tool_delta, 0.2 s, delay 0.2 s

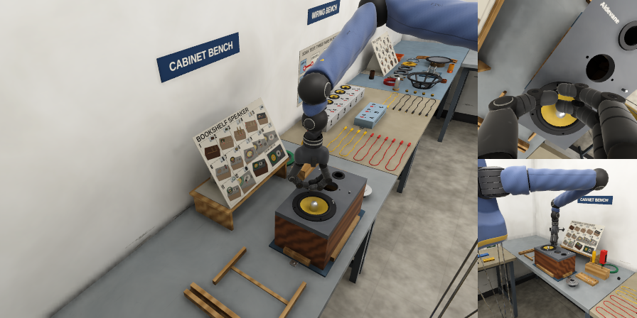R 203 680 813, 0 100 0, 100 0 -5, 0, tips 0 -10 158, 15 9 160, -15 8 159. Base. Camera 890, -3 56 83, 100 6 0

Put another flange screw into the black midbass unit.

R501501508501500500500t500501499i500497498m500500500 B500500500
